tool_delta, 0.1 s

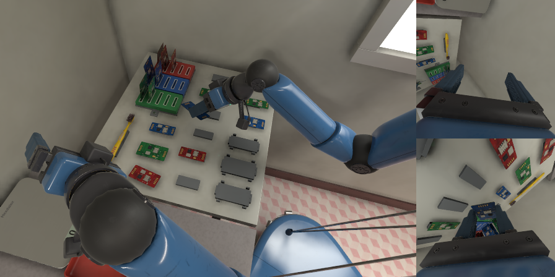R 11 581 473, -61 77 15, -66 -39 -64, 43. L -210 387 211, -60 48 64, -68 -73 -9, 94. Base. Camera 653, 5 84 54, 100 -6 0

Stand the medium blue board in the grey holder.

R465500504496496552492 B500500500
